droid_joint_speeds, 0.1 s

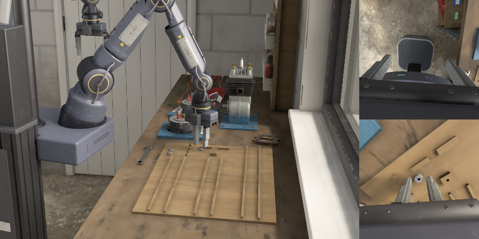R joints 50 23 -20 113 0 27 -48, 199 -532 38, 0 0 -100, -33 -95 0, 29. L joints -46 28 -6 92 -13 74 46, 377 -20 291, 0 0 -100, 0 -100 0, 110. Torso joints 531. Base. Camera -1390 -1011 668, 90 32 -31, 33 -94 0

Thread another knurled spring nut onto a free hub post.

[0.03, 0.12, 0.03, -0.01, 0.04, -0.11, -0.02, 0.74, 0.00, 0.00, 0.00, 0.00, 0.00, 0.00, 0.00, 0.00, 0.000, 0.000, 0.000, 0.00]
